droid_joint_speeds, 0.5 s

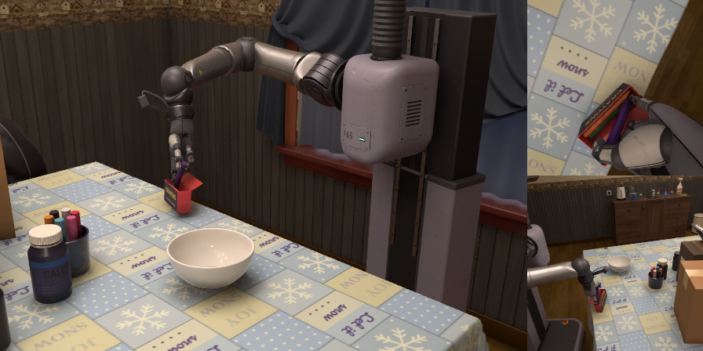R joints 140 82 38 115 112 69 -48, 429 -216 97, 23 84 -50, -13 -48 -87, 32, tips 24 34 101, 24 121 81, 4 36 95, -8 31 49. Torso joints 653. Camera 970 908 534, -52 -78 -34, -83 55 0

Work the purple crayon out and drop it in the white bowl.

[0.03, -0.11, 0.02, 0.01, -0.02, 0.06, 0.10, 0.63, 0.000, 0.000, 0.000, 0.000, 0.000, 0.000, 0.000, 0.000, 0.000, 0.000, 0.000, 0.000, 0.000]
